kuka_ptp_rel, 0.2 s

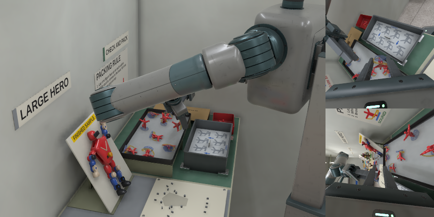R joints 27 40 -37 86 -64 70 7, 551 -140 213, -7 93 -35, 0 -35 -94, 27. L joints 64 28 -97 119 -128 52 155, 459 -65 193, 9 -55 -83, -83 42 -37, 48. Torso joints 911. Base. Camera -278 1175 907, 51 -75 -41, -82 -57 2

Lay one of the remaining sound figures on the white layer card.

R: PTP_REL {A1 6.35, A2 1.29, A3 -6.28, A4 2.20, A5 -10.20, A6 0.61, A7 16.68}
L: PTP_REL {A1 2.54, A2 -8.23, A3 -5.13, A4 -2.43, A5 2.60, A6 8.30, A7 -3.15}
L: GRIP(45.0)
SET_torso({t1 1.1})
